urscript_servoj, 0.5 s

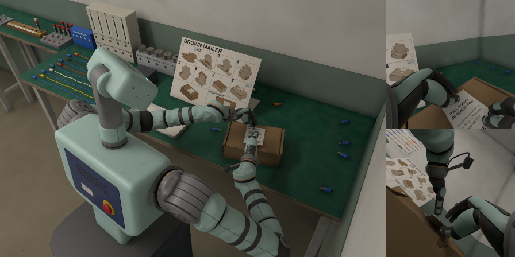R joints 25 49 -45 112 -46 -40 112, 539 -152 102, 79 28 -55, 52 18 84, 20, tips 13 23 105, 18 56 105, 3 55 105. L joints 58 9 -43 77 28 -63 101, 611 -110 111, 20 -62 -76, -98 -16 -14, 4, tips 13 -31 104, 18 -47 105, 3 -48 105. Torso joints 237. Base. Camera -262 -565 1037, 53 48 -70, 63 -77 -5
servoj([0.4389, 0.8589, -0.7866, 1.9614, -0.7978, -0.7018, 1.9609]) # right
rq_move(192) # right
set_thumb([0.013, 0.023, 0.105]) # right
set_index([0.018, 0.056, 0.105]) # right
set_middle([0.003, 0.055, 0.105]) # right
servoj([1.0166, 0.1647, -0.7458, 1.3512, 0.4919, -1.1045, 1.7714]) # left
rq_move(243) # left
set_thumb([0.013, -0.031, 0.104]) # left
set_index([0.018, -0.047, 0.105]) # left
set_middle([0.003, -0.048, 0.105]) # left
set_torso([0.237])
set_base([0.000, 0.000, 0.0000])

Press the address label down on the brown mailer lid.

servoj([0.4396, 0.8592, -0.7856, 1.9580, -0.8010, -0.6976, 1.9645]) # right
rq_move(189) # right
set_thumb([0.013, 0.022, 0.104]) # right
servoj([0.9942, 0.1100, -0.7701, 1.2785, 0.3962, -1.0371, 1.7875]) # left
rq_move(242) # left
set_index([0.018, -0.048, 0.105]) # left
set_base([0.000, 0.000, 0.0002])
